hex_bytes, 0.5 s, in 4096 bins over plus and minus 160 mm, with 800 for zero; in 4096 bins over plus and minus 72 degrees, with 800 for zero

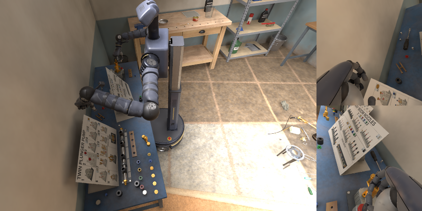R -405 883 1306, 16 98 -15, -43 -7 -90, 0, tips 18 36 106, 19 56 107, 7 45 62, -10 43 56, -22 42 51. L -438 706 569, 0 100 0, 86 0 -52, 23, tips 17 -21 106, 16 -73 108, 6 -44 74, -10 -40 66, -21 -39 60. Base. Camera 1860, -3 77 63, 100 4 0

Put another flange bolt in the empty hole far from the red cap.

36C8CE7798AC83A4B8FEF800800800800800800800800800800800800800800800800800800800800800C2C800800800800800800800800800800800800800800800800800800
